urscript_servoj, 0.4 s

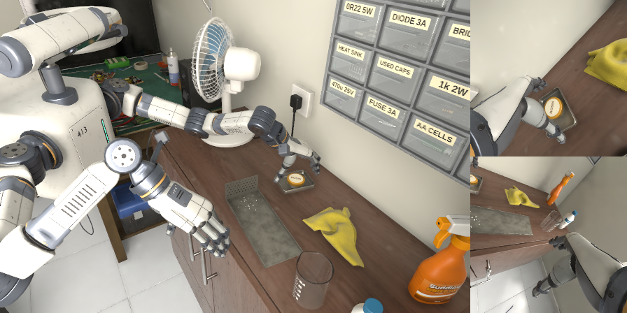R joints 81 57 -54 115 -115 94 -131, 468 -202 123, 4 0 -100, 100 0 4, 96, tips 15 -12 123, 21 106 124, 4 106 125, -13 107 122, -28 104 102. L joints 70 8 -39 59 10 -94 53, 636 148 37, 3 2 -100, -85 -52 -4, 96, tips 15 16 121, 21 -109 122, 4 -109 124, -12 -110 120, -28 -107 101. Torso joints 405. Camera 651 -575 617, -22 78 -59, 96 26 -1
servoj([1.4125, 0.9989, -0.9488, 2.0124, -1.9989, 1.6332, -2.2801]) # right
rq_move(0) # right
set_thumb([0.015, -0.012, 0.123]) # right
set_index([0.021, 0.106, 0.124]) # right
set_middle([0.004, 0.106, 0.125]) # right
set_ring([-0.013, 0.107, 0.122]) # right
set_little([-0.028, 0.104, 0.102]) # right
servoj([1.2217, 0.1451, -0.6723, 1.0343, 0.1714, -1.6369, 0.9192]) # left
rq_move(0) # left
set_thumb([0.015, 0.016, 0.121]) # left
set_index([0.021, -0.109, 0.122]) # left
set_middle([0.004, -0.109, 0.124]) # left
set_ring([-0.012, -0.110, 0.120]) # left
set_little([-0.028, -0.107, 0.101]) # left
set_torso([0.405])

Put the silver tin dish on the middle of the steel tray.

servoj([1.1881, 0.1535, -0.6748, 1.0566, 0.1639, -1.6256, 0.9310]) # left
set_thumb([0.015, 0.015, 0.121]) # left
set_ring([-0.012, -0.111, 0.120]) # left
set_little([-0.027, -0.108, 0.100]) # left
